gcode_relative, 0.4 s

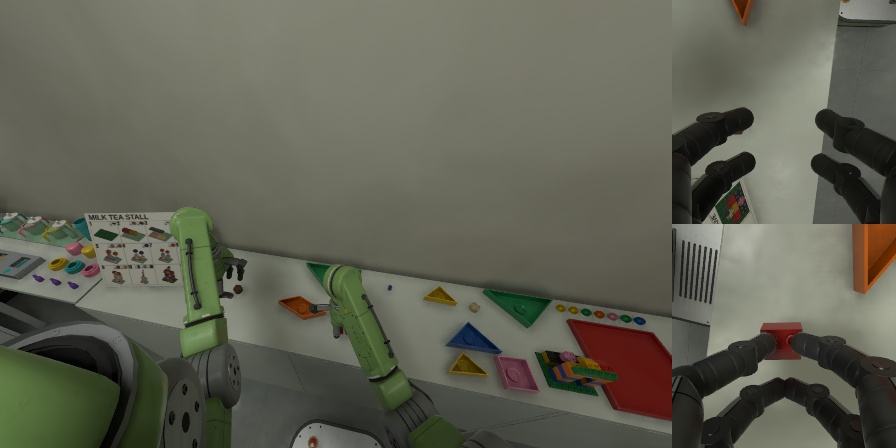R 408 56 85, 0 0 -100, 96 28 0, 9, tips 19 -13 146, 18 13 146, -18 5 145, -18 -5 145. L 410 396 216, 1 0 -100, -100 0 -1, 42, tips 19 29 146, 18 -29 146, -18 -29 146, -18 29 147. Base. Camera 114 17 820, 71 13 -70, 18 -98 0

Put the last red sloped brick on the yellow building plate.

T1 G91 G1 X8.4 Y-65.1 Z19.6 A0.0 B0.0 C6.8 S0.0
T1 M100 (thumb) 0.0 3.1 -2.1
T1 M100 (index) 0.0 -4.9 -3.9
T1 M100 (middle) 0.0 -4.2 -4.1
T1 M100 (ring) 0.0 4.0 -4.1
T2 G91 G1 X0.0 Y0.0 Z0.0 A0.0 B0.0 C0.0 S42.2
